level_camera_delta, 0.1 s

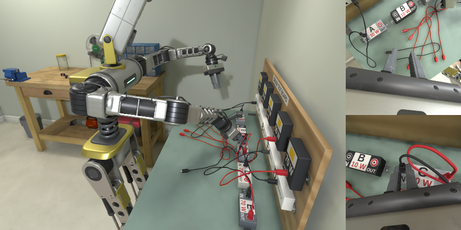R 319 570 870, 71 68 14, 20 0 -98, 12. L 242 392 1151, 22 90 -38, -86 0 -51, 27. Base. Camera 1474, -1 44 90, 100 3 0

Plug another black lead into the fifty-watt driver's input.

R499500499500500500496 L500500500 B500500500
